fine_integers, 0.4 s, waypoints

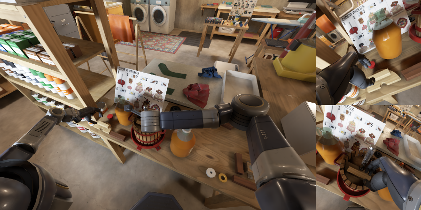R 448 99 964, 0 28 -96, 95 -29 -8, 18, tips 15 32 123, 24 64 125, 6 65 124, -10 43 56, -22 42 51. L 528 457 850, 10 -24 -97, -95 25 -17, 39, tips 15 -19 124, 23 -73 125, 6 -74 125, -10 -41 66, -21 -39 59. Base. Camera 113 11 1492, 67 8 -74, 12 -99 0
44832,9857,96395,-23422,-17235,-2494,1787,1503,3198,12325,2372,6443,12518,615,6528,12437,-1043,4300,5557,-2200,4177,5062,52821,45682,85014,18407,-24387,3932,3900,1517,-1946,12441,2344,-7336,12540,631,-7358,12535,-981,-4056,6560,-2129,-3892,5931,0,0,0

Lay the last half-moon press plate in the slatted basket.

44740,9674,99674,-23462,-17284,-2563,2784,1487,2521,12416,2338,6778,12520,617,6850,12537,-1043,4100,5957,-2200,4077,5462,52835,45687,85071,18358,-24462,3902,3904,1543,-1935,12435,2342,-7342,12538,628,-7346,12530,-986,-4045,6501,-2106,-3895,5940,5,-5,5
